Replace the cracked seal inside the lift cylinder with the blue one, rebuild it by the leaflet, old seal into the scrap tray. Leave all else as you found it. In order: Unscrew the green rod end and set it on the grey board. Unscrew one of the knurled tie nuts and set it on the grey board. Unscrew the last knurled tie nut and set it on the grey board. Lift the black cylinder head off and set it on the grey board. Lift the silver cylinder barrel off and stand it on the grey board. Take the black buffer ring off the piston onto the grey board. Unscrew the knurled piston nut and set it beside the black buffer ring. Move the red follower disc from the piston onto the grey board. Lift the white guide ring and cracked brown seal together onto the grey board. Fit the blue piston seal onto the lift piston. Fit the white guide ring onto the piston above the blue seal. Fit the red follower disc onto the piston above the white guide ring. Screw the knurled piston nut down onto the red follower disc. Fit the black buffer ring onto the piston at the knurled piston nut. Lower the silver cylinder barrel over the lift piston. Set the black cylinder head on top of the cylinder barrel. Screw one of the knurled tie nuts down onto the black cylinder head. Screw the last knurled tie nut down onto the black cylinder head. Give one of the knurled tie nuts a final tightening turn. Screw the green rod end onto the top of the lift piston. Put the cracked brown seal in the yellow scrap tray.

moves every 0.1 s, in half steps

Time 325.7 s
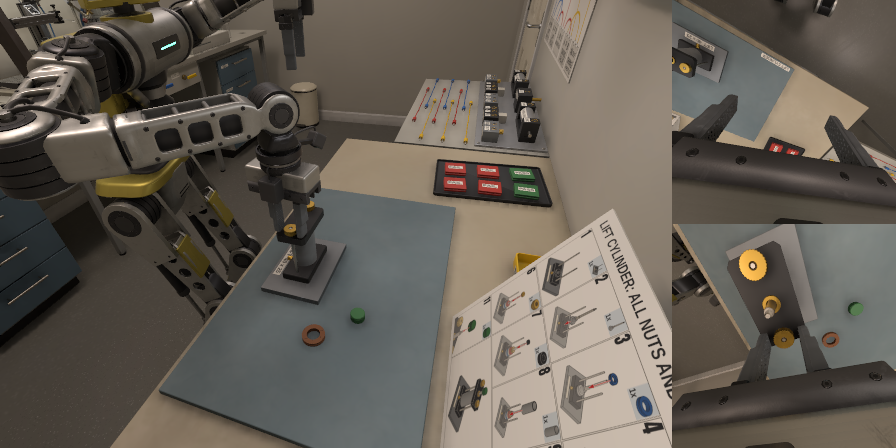C537 R479597374500600500590501456036e414542344 L479545457500600500506500600110e463506526

R500500500500386498500
R500500500500386498500
R500500498500388500500e502494500
R500500500500388500500
R500500500500388500500
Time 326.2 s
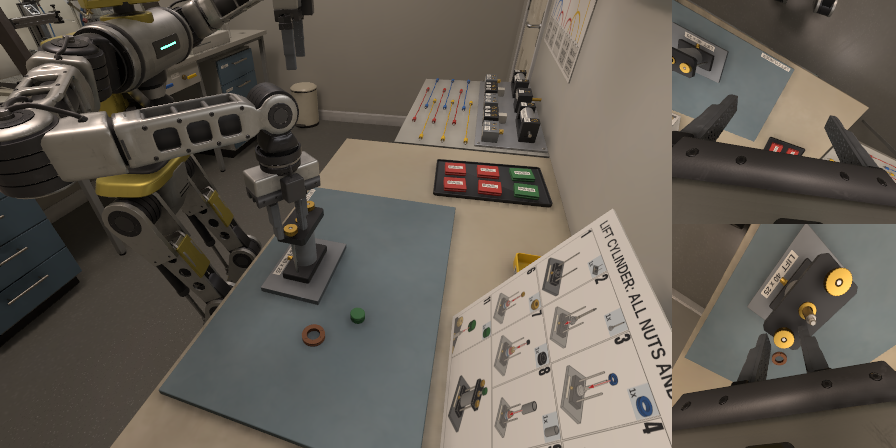C537 R479597374500600500577500564036e414542343 L479545457500600500506500600110e463506526

R500500500500388500500
R500500500500386500500
R500500500500394500500
R500500500500430500500
R500500500500470500464
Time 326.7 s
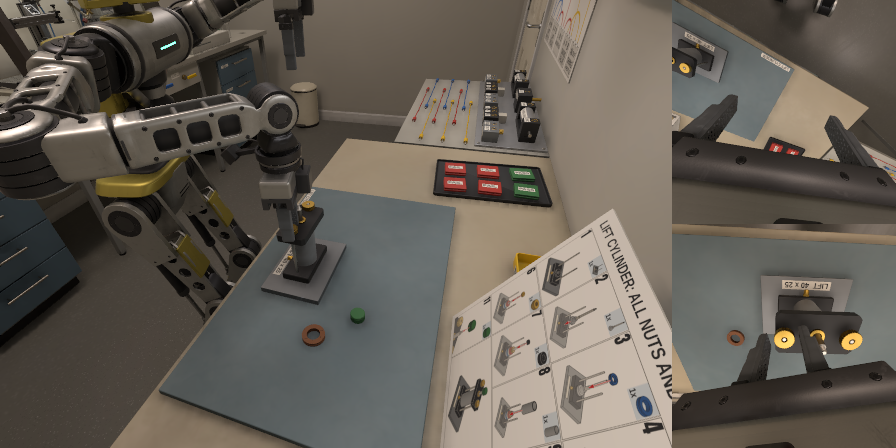C537 R479597374500600501506499600036e414542343 L479545457500600500506500600110e463506526

hold
hold
hold
R500500500500508500500
R500500500500546500500
R500500500500588500500e502494500
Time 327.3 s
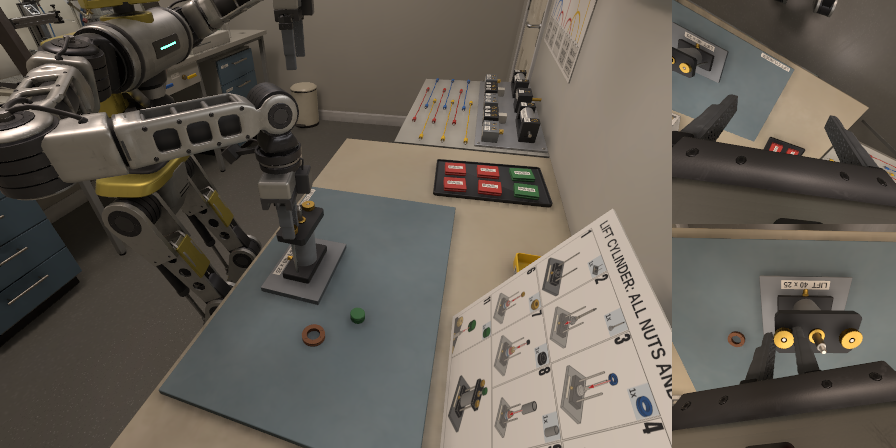C537 R479597374500600501517499599023e414542343 L479545457500600500506500600110e463506526

R500500500500610502500
R500500500500614502500
R500500500500614500500
R500500500500612500500
R500500500500612502500
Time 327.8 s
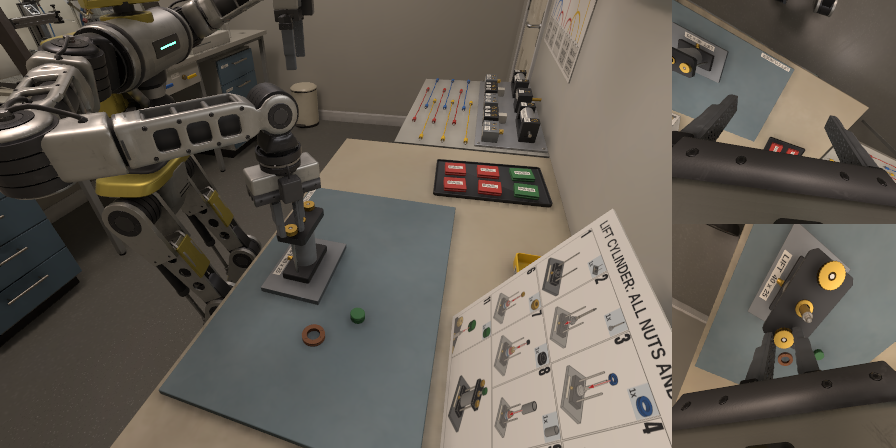C537 R479597374500600501589500546023e414542343 L479545457500600500506500600110e463506526

R500500500500614502500
R500500500500614502500
R500500500500614502500e502496500
R500500500500614502500
R500500500500614500500
